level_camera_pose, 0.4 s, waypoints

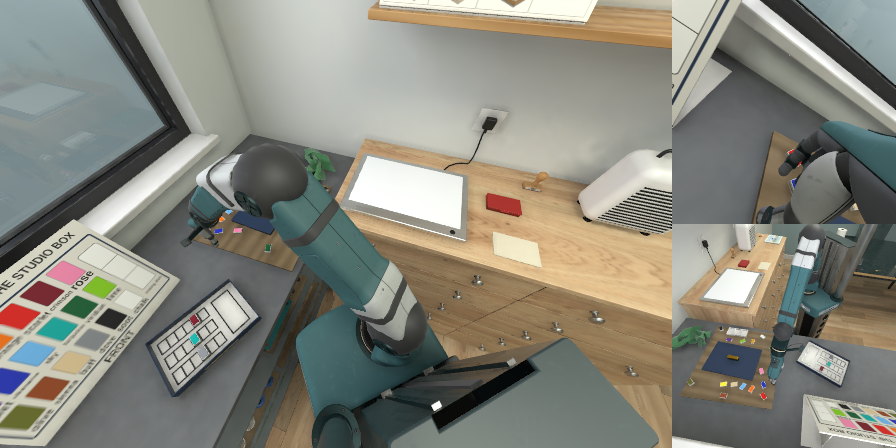R -426 645 401, 1 100 -9, -81 6 59, 25, tips 15 19 124, 15 75 125, 7 44 74. Base. Camera 710, 0 81 59, 100 0 0
R394661350501600491419506559025t500500500i500500500m500500500 B500500500

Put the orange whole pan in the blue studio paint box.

R390664382506599510413500549025
